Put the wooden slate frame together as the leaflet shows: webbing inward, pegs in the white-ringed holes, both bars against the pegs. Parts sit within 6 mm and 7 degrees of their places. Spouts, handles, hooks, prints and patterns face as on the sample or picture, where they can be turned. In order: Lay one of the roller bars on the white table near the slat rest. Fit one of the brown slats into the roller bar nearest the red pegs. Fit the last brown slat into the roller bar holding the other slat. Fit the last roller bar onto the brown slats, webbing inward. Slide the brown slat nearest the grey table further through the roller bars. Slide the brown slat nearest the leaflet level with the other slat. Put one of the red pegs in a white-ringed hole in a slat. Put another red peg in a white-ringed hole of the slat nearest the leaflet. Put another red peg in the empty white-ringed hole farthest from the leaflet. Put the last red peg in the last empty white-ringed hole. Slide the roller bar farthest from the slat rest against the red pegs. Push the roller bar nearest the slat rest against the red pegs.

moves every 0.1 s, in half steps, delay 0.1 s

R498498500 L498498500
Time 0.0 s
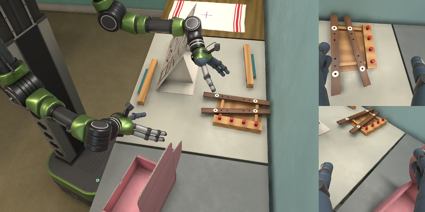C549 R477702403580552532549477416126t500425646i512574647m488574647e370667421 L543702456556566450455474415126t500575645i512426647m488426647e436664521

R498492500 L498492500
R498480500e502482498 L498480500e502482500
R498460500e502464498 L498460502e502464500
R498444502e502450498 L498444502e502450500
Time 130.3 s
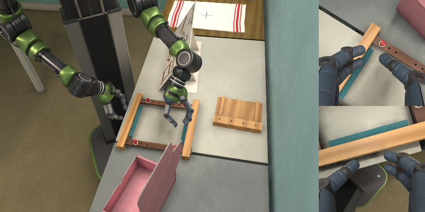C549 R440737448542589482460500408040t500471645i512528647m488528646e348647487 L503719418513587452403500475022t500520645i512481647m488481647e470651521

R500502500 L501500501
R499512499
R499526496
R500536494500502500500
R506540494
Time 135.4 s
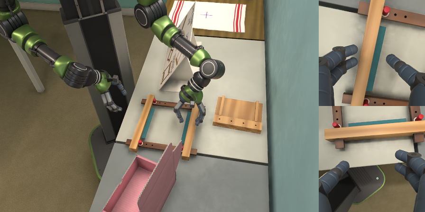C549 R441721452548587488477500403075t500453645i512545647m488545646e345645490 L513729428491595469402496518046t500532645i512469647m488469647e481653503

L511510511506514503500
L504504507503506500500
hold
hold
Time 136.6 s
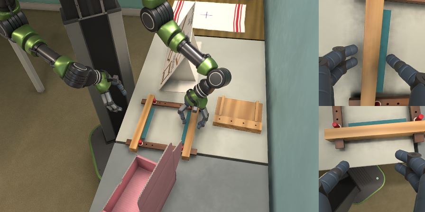C549 R441721452548587488477500403075t500453645i512545647m488545646e345645490 L515739431487595473404494526046t500532645i512469647m488469647e485653498

L499516501t500495500i500506500m500505500
Lt500495500i500505500m500505500
Lt500495500i500505500m500505500
Lt500495500i500505500m500505500
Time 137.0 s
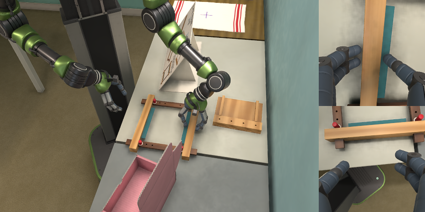C549 R441721452548587488477500403075t500453645i512545647m488545646e345645490 L515742431487595473404494526033t500526645i512476647m488475647e486653498

Lt500495500i500506500m500505500
Lt500495500i500501500m500501500
Lt500495498i500505498m500504498
L499500496t500490496i500509497m500508497
L497500492t500486494i500513495m500513496
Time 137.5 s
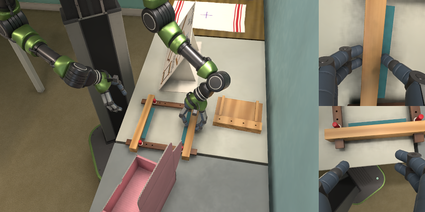C549 R441721452548587488477500403075t500453645i512545647m488545646e345645490 L515742431487595473404494526026t500522645i512478647m488478647e486653498

L497498492m500512497
L496498493t500490496i500510497m500509497
Lt500497499i500503499m500503499
L499498499t500501500i500499500m500499500
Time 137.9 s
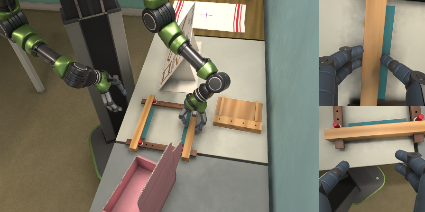C549 R441721452548587488477500403075t500453645i512545647m488545646e345645490 L515742429487595473404494526025t500521645i512479646m488479646e486653497

Lt500502500i500497500m500497500
Lt500503500i500496500m500496500
Lt500504500i500496500m500495500
Lt500507500i500493500m500493500
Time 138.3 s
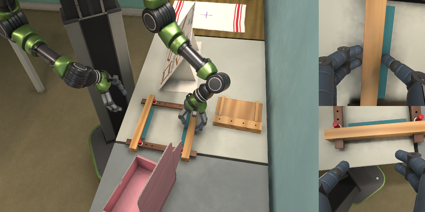C549 R441721452548587488477500403075t500453645i512545647m488545646e345645490 L515742429487595473404494526033t500525645i512475647m488475646e486653497

Lt500506500i500494500
hold
hold
Lt500501501
hold
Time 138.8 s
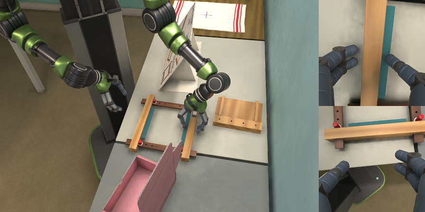C549 R441721452548587488477500403075t500453645i512545647m488545646e345645490 L515742429487595473404494526045t500532646i512469647m488469646e486653497

hold
L499484501
L500466500500500497500t500504500i500496500m500496500
L511436494496498487500t500512500i500488500m500487500
L528416486493498476500t500514500i500486500m500486500
L552406473489496466500
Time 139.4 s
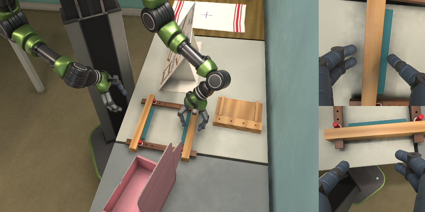C549 R441721451548587488477500403075t500453645i512545647m488545646e345645490 L516735428491596472403498525060t500539646i512462647m488462647e483653501

L573408460486494460500
L590422449484494459500
L599440446484494462500
L590462452487494467500
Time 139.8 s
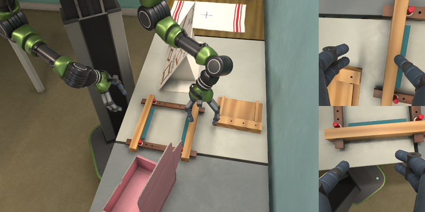C549 R441721452548587488477500403075t500453645i512545647m488545646e345645490 L529720421513592464405522522074t500546646i512455647m488455646e483653501

L573480460490494473500
L548494474493496482500
L525498486
L510500496497500494500
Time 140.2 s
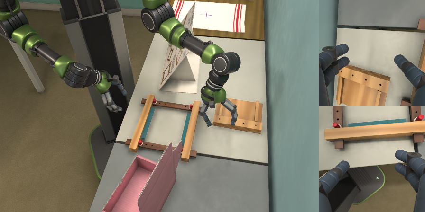C549 R442722451548587488477500403075t500453645i512545647m488545646e345645490 L541717414527588460408536517074t500546646i512455647m488455646e485653498

hold
hold
hold
hold
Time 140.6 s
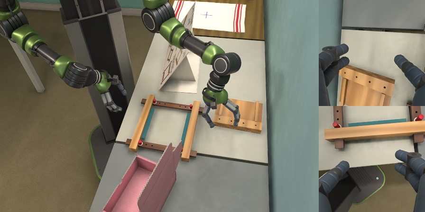C549 R441721452548587488477500403075t500453645i512545647m488545646e345645490 L543717414529587459409538517074t500546646i512455647m488455646e486653498

hold
hold
hold
hold
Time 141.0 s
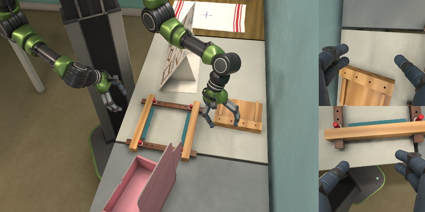C549 R441721452548587488477500403075t500453645i512545647m488545646e345645490 L543717414529587459409538517074t500546646i512455647m488455646e486653498

hold
hold
hold
hold
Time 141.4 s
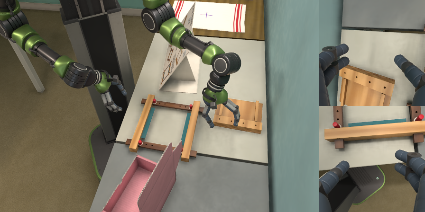C549 R441721452548587488477500403075t500453645i512545647m488545646e345645490 L543717414529587459409538517074t500546646i512455647m488455646e486653498

done
